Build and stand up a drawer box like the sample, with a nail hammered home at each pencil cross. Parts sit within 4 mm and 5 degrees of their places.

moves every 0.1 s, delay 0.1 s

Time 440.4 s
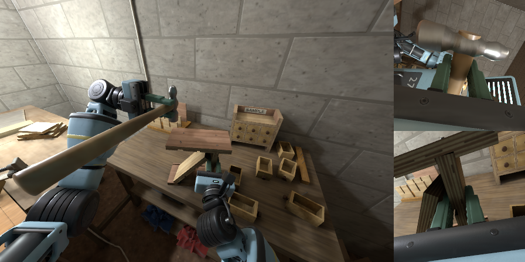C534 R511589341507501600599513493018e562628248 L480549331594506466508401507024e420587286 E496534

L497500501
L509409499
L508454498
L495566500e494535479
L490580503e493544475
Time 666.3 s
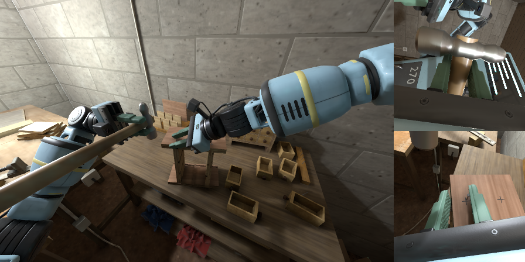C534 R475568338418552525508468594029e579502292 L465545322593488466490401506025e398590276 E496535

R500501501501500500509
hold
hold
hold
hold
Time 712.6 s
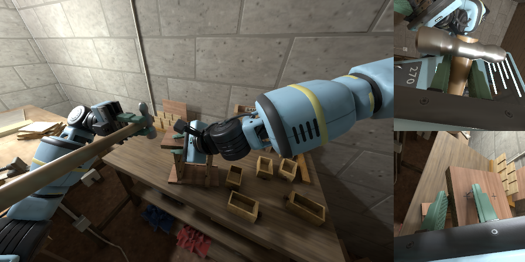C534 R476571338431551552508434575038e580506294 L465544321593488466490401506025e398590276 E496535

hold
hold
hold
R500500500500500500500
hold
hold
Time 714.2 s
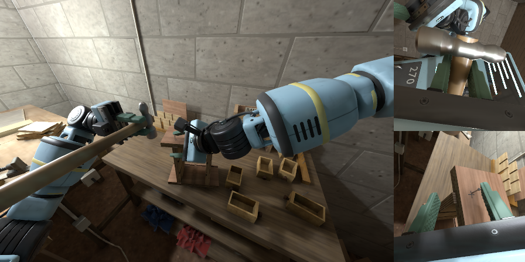C534 R477570337431551551509436576061e581506293 L465544321593488466490401506025e398590276 E496535

R507500498 L506500497 B504507501
R505500498 L504500498 B503506501
hold
hold
hold
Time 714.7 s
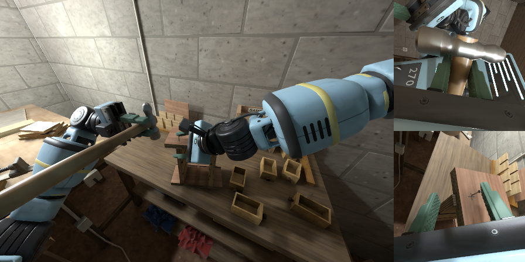C534 R479570337431551551509436576061e583506293 L467544320593488466490401506025e399590276 E496535

L501499500
hold
hold
hold
hold
R501501501502500499500 L500500500
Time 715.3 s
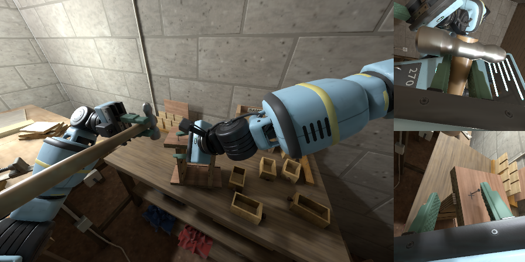C534 R479570337431551551509436576061e583506293 L468544320593488466490401506025e399590276 E496535

R501503502503500499500
R501504502503500499500
R501503501503500499500
R501502501
hold
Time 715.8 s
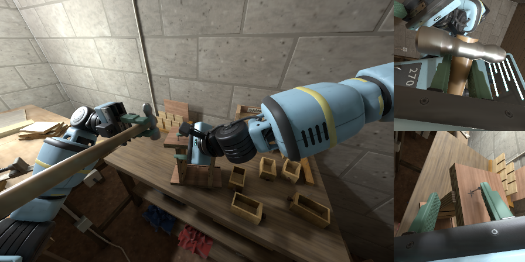C534 R479571337432550554508432573062e583508294 L468545320593488466490401506025e399590276 E496535

hold
hold
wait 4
R500499499501500500500
hold
R500500500
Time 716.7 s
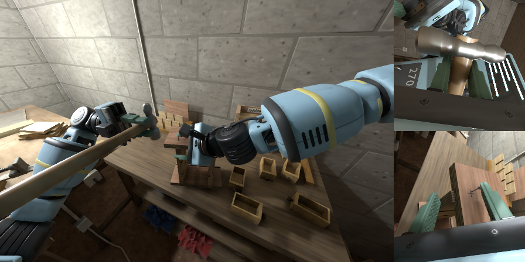C534 R480572338432549554508431572061e583508294 L468545320593488466490401506025e399590276 E496535

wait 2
Re495492497
Re490486495
Re489484494
Re489486494
R501497497e490484491
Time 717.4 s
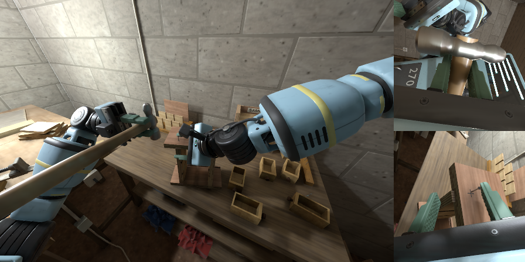C534 R480572338432549554508431572061e579502292 L468545320593488466490401506025e399591276 E496535

R500489493e493481488
R500481491498500500500e499480485
R503477491495499502500e505481483
R506476494491498504500e511484483
R508477498487497505500
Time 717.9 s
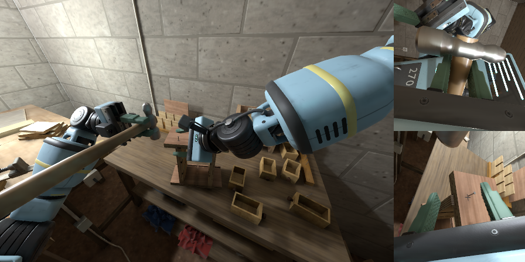C534 R480563334430551551508435576061e580492284 L468545320593488466490401506025e399590276 E496535

R508477501486497506500
R508477502487496506500
R507479501488496506500e510496491
R508483501489498504500e512501495
R507487501491498503500e511503498
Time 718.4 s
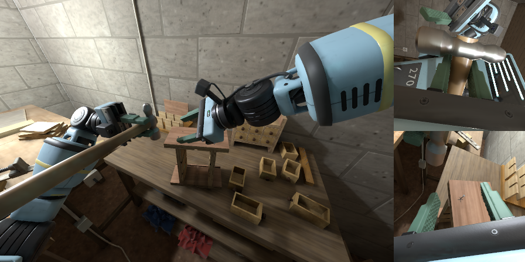C534 R484552334422553533509456590061e586489278 L468545320593488466490401506025e399591276 E496535

R505489501493498503500e509503500
R502493500495499502500e505502500
hold
R500499500
hold
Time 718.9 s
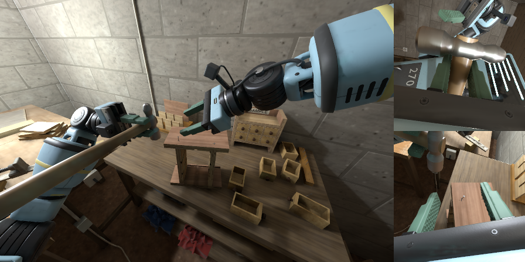C534 R486548334420553527508465593061e588490278 L468545320593488466490401506025e399590276 E496535

hold
R498504493503502502482
R495508484505504504500
R492511476508506506500
R490512471510507507500
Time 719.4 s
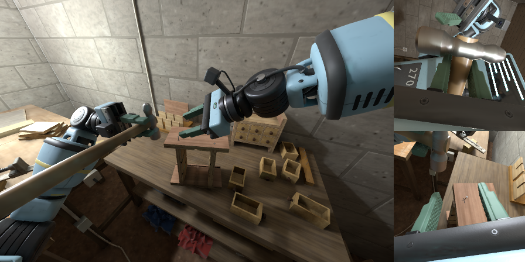C534 R484550329419547535515459590043e591492278 L468545320593488466490401506025e399590276 E496535

R489515470510508509500e510526519
R490516473509510511500e507540529
R492518479507511512500e501549534
R493518484506511512500e492550534
R494517487505512513500e480545531
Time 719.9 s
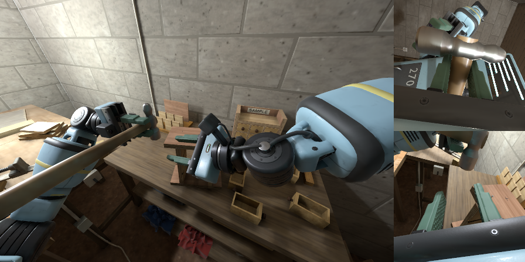C534 R480559316420527553537452580043e592512292 L468545320593488466490401506025e399590276 E496535

R495517489504513513500e472542528
R495518493503513513500e470542526
R497519496501514512500
R498520499500514511500
R498522501499514511500
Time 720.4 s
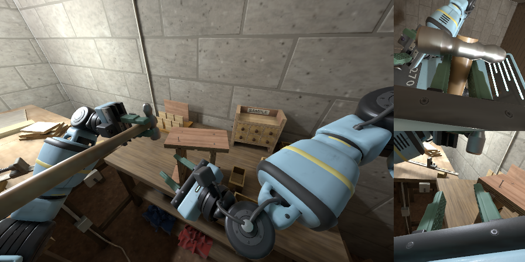C534 R478569312431507572565460565043e576536305 L468545321593489466490401506025e399591276 E496534

R499520502499515511500
R499520501498515510500e467538505
R499520502498515509500
R500521503497515508500
R501521504496516507500
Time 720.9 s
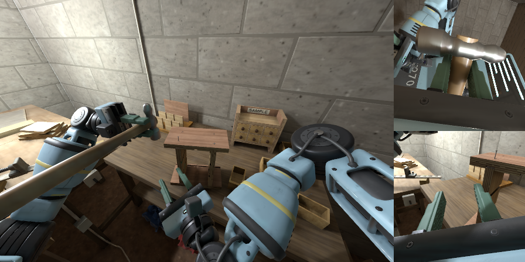C534 R477580313453499588586477545043e560556307 L468545320593488466490401506025e399590276 E496535

R501522505495516506500
R501522506494516506500
R500521506494515506500e491549486
R500521505494515506500e499568476
R502523505494516506500e498570468
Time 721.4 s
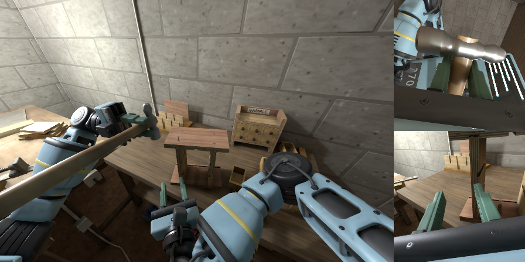C534 R477592316481505598598491520043e553581300 L468545320593488466490401506025e399590276 E496535

R502522505495516505500e493558467
R501520506495514505500e490545468
R502517513496511504500e495533474
R503513520497507502500e499524480
R502510522499504501500e503517486
